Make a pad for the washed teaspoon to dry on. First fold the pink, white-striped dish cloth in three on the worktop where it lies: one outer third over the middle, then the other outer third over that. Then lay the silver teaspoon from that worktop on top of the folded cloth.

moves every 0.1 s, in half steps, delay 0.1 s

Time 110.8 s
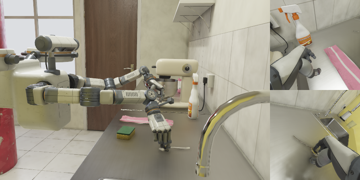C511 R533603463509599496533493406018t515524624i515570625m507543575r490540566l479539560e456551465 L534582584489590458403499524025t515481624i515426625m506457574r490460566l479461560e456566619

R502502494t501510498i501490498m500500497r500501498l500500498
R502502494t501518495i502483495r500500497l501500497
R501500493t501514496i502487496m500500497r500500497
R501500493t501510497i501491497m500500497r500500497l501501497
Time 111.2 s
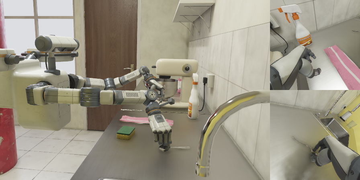C511 R533603462509599496533493406000t516538621i517556622m507543571r490540563l479539557e456551465 L535582584489590458403499524025t515481624i515426625m506457574r490460566l479461560e456566619

R502500491t501507499i501494499m500500497r500500497
Rt501508498i501492498m500500497r500500497l500500498
Rt501510497i501490497m500500497r500501497l500500498
Rt501513496i502488496m500500497l500501498
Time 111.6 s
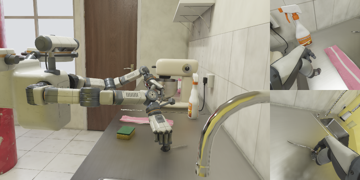C511 R534603461509599496533493406000t516539621i517554622m507543567r490540560l479540554e456552465 L534582584489590458403499524025t515481624i515426625m506457574r490460566l479461560e456566619

Rt501514495i502487495m500501498
Rt502516494i503485494m500501498r499501498l500501499
Rt502518493i503483493l500501499
R501500501t502519493i503482492l500501499
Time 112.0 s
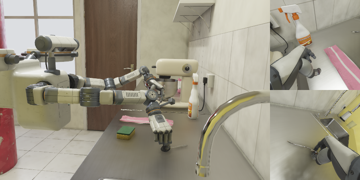C511 R534603461509599496533493406000t516540622i519554623m507544565r490542558l478541552e456551465 L534582584489590458403499524025t515481624i515426625m506457574r490460566l479461560e456566619

R500490503t502520492i501480491m500500499r500501499
R499476504t503521491i502479490r500501499l500500499
R498460506
R498454509t505521491i503477489m500501499r500501499
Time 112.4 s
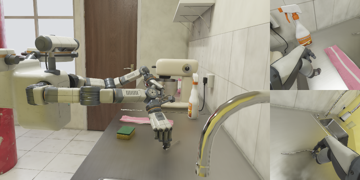C511 R533598462509599496533493406000t514541622i517554624m507544564r490543557l478542551e456549465 L535582584489590458403499524025t515481624i515426625m506457574r490460566l479461560e456566619

R499462507
R500472506
R500486503t506522490i504478488
hold
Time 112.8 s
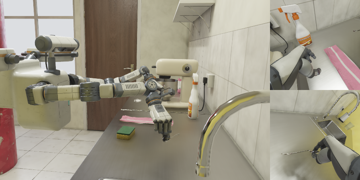C511 R533592463509599496533493406000t514541622i517554624m507545563r490543556l478542551e456546466 L535582584489590458403499524025t515481624i515426625m506457574r490460566l479461560e456566619

hold
R497496516500490500500
R492492533499480501500
R488488543499472501500
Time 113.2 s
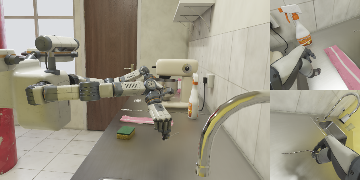C511 R533591467509600496540493408000t514541622i517553624m507545563r490543556l478542551e455545464 L535582584489590458403499524025t515481624i515426625m506457574r490460566l479461560e456566619

R487486550500466500500t507522490
R489486552500464500500
R489486554499464501500
R488488556499464501500
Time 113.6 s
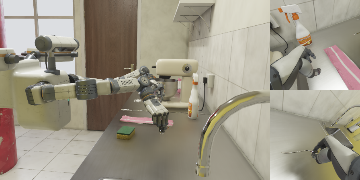C511 R530588478509600497562492422000t514541623i517553624m507545563r490543556l478542551e453542460 L535582584489590458403499524025t515481624i515426625m506457574r490460566l479461560e456566619

R488486556499464501500
R487486553501464501500
R487488553501464501500
R489490554499464501500t508523490
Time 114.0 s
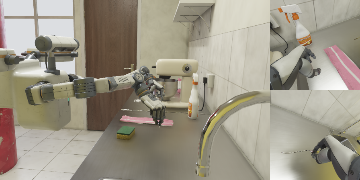C511 R527585490509600500581493441000t514541623i517553624m507545563r490543556l478542551e452541458 L535582584489590458403499524025t515481624i515426625m506457574r490460566l479461560e456566619

R490490556499464501500
R490492556500464500500
R492494554500464500500
R492496554500464500500
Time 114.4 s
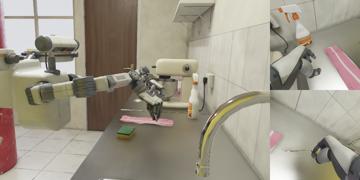C511 R525584502508600501594492466000t515541623i517553624m507545563r490543556l478542551e452540459 L535582584489590458403499524025t515481624i515426625m506457574r490460566l479461560e456566619

R492498554500464500500
R493498553500464497500
R493500553500464497500
R493502553500464497500
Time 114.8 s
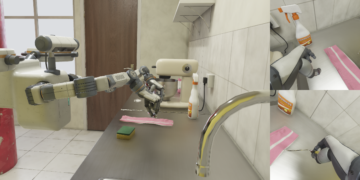C511 R524583514509600503599491492000t515541623i517553624m507545563r490543556l478542551e453541460 L535582584489590458403499524025t515481624i515426625m506457574r490460566l479461560e456566619

R494504551501466496500
R494504551501466496500
R496506553501464496500
R496508553500464494500
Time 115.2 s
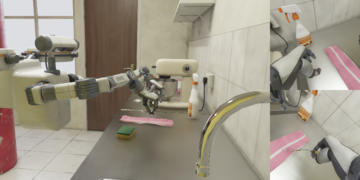C511 R523584525511599506598488519000t515541623i517553624m507545563r490543556l478542551e454543462 L535582584489590458403499524025t515481624i515426625m506457574r490460566l479461560e456566619

R497508551500464494500
R499508552501464496500
R497508551501466496500
R496508553501466496500
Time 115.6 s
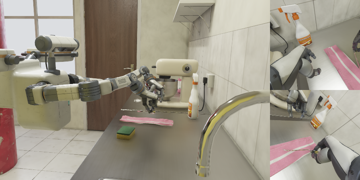C511 R522586537512599509589485544000t515541623i517553624m507545563r490543556l478542551e456546466 L535582584489590458403499524025t515481624i515426625m506457574r490460566l479461560e456566619

R497508551501464496500
R497512548501464496500
R498518541500468494500
R499532526500482497500
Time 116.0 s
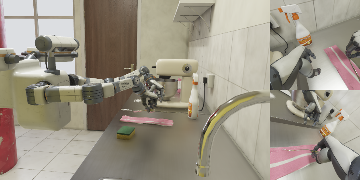C511 R522589548513598512574482565000t515541623i517553624m507545563r490543556l478542551e458550472 L535582584489590458403499524025t515481624i515426625m506457574r490460566l479461560e456566619

R499542513500494500500t508523489i504479489
R500542506
R500536503
R500528500
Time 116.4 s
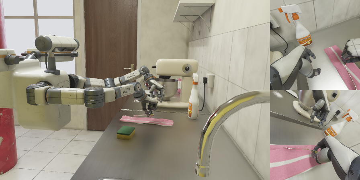C511 R522597550513598512572483567000t516541623i517554624m507545563r490543556l478542551e458554473 L535582584489590458403499524025t515481624i515426625m506457574r490460566l479461560e456566619

R500522497
R499512499
R500504500
hold
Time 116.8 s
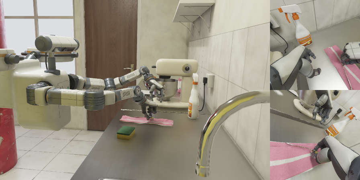C511 R521600549513598512572482567000t517541623i517554624m507545563r490543556l478542551e458556473 L535582584489590458403499524025t515481624i515426625m506457574r490460566l479461560e456566619

hold
R500488500
R499474499499498499500
R488472495496492496500
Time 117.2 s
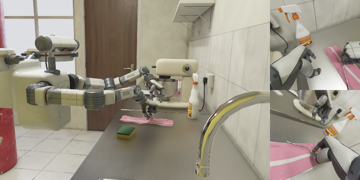C511 R521598549513598512571483568000t518541623i517554624m507545563r490543556l478542551e458555473 L535582584489590458403499524025t515481624i515426625m506457574r490460566l479461560e456566619

R480478490493486493500
R478490489494484492500t504522489
R481500488494486492500
R487514494496492496500
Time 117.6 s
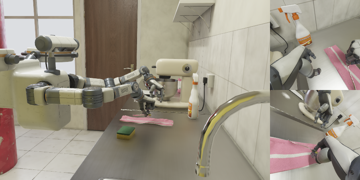C511 R517595547517598509563482576000t518541623i517554624m507545563r490543556l478542551e457553468 L535582584489590458403499524025t515481624i515426625m506457574r490460566l479461560e456566619

R494522498
R499524499
R500522500
R500514500
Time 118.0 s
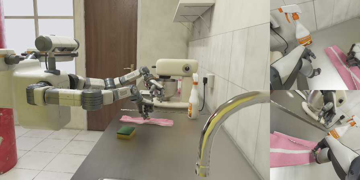C511 R517600547518598508562483576000t518541623i517554624m507545563r490543556l478542551e457555467 L535582584489590458403499524025t515481624i515426625m506457574r490460566l479461560e456566619

hold
Rt502522490i504478488
hold
Rt502517493i503483492
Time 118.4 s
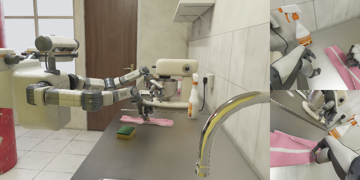C511 R517601547517598508562483576000t518541623i517554624m507545563r490543556l478542551e457555467 L535582584489590458403499524025t515481624i515426625m506457574r490460566l479461560e456566619

Rt501506498i501494498
Rt500499500i500501500
Rt500497500i500503500
Rt500496500i499505500
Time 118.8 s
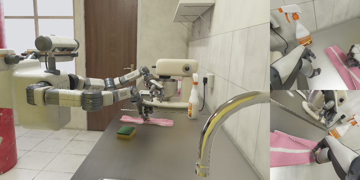C511 R517601546517598508562483576000t518538623i517556624m507545563r490543556l478542551e457555467 L535582584489590458403499524025t515481624i515426625m506457574r490460566l479461560e456566619

Rt499484500i499516500m500498503r500498503l500499501
Rt498485501i499514501m500499504r500499503l501498505
Rt498489501m499500505r500498507l501499504
Rt498496501m499500506r500500504
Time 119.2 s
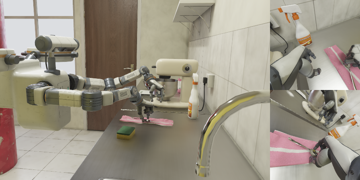C511 R517601546518598508562483576019t516523624i515570625m507544567r490541560l478540555e457555467 L535582584489590458403499524025t515481624i515426625m506457574r490460566l479461560e456566619

Ri500501500m500500506r500500503l500500502
R500498500t499495500i499505500m500499504r500500502
R500482500t500494500i500506500m500500502r500500502l500500502
R500464500i500505500m500500502r500500502
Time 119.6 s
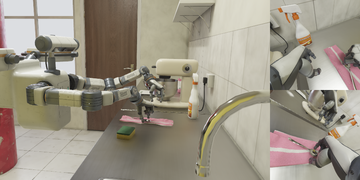C511 R517599546517598508562483576026t515519624i515575625m506544573r490541564l478540557e457555467 L535582584489590458403499524025t515481624i515426625m506457574r490460566l479461560e456566619

R497450497l500500502
R495442490t500495500i500505500r500499501
R487440475497508503500t500494500i500506500r500499501
R476440457496518504500l501499501
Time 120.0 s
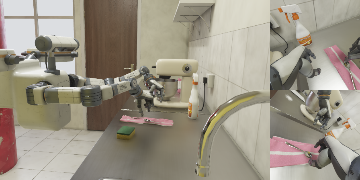C511 R515587544517598507564484575034t515513625i515581625m506544574r490540566l478540559e456548465 L535582584489590458403499524025t515481624i515426625m506457574r490460566l479461560e456566619

R468440442495524506500i500502500
R464438433493528507500
R464442433493526507500
R467450441495522506500
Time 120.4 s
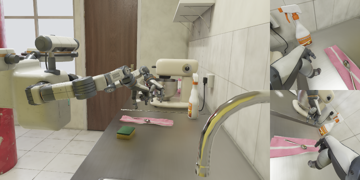C511 R508574530514599500578489562038t515511625i515583625m506544574r490540566l479539560e450539456 L535582584489590458403499524025t515481624i515426625m506457574r490460566l479461560e456566619

R476462455495518506500
R486476471496512504500
R494488486
hold
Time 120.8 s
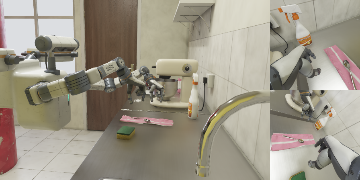C511 R504568523511599497583493555038t515511625i515583625m506544574r490540566l479539560e447535452 L535582584489590458403499524025t515481624i515426625m506457574r490460566l479461560e456566619

hold
hold
hold
hold
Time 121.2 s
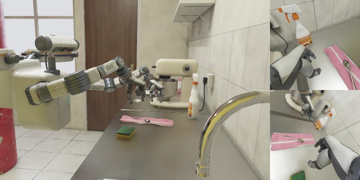C511 R504568523511599497583493555038t515511625i515583625m506544574r490540566l479539560e447535452 L535582584489590458403499524025t515481624i515426625m506457574r490460566l479461560e456566619

hold
hold
hold
hold
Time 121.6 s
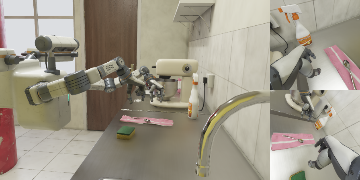C511 R504568523511599497583493555038t515511625i515583625m506544574r490540566l479539560e447535452 L535582584489590458403499524025t515481624i515426625m506457574r490460566l479461560e456566619

done
